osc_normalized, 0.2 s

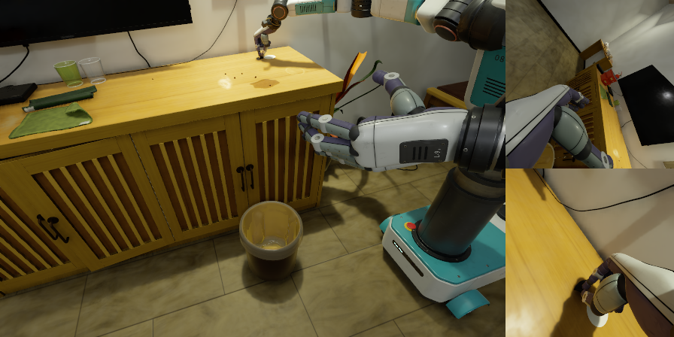R 425 -844 751, 0 -1 -100, 42 -91 1, 0, tips 17 43 119, 22 56 121, 5 29 83, -8 26 80, -16 28 71. L 623 102 964, 2 -100 2, -94 -1 34, 93, tips 15 10 122, 21 -103 119, 4 -105 123, -13 -106 119, -28 -102 98. Camera 819 376 1120, -19 -75 -64, -95 29 -6

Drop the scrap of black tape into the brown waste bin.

[0.000, 0.000, 0.000, 0.000, 0.000, 0.000, 1.00, 0.000, 0.000, 0.000, 0.000, 0.000, 0.000, 0.000, 0.000, 0.000, 0.000, 0.000, 0.000, 0.000, 0.000, 0.000, 0.000, 0.000, 0.000, 0.000, 0.000, 0.000, -1.00, 0.000, 0.000, 0.000, 0.000, 0.000, 0.000, 0.000, 0.000, 0.000, 0.000, 0.000, 0.000, 0.000, 0.000, 0.000]
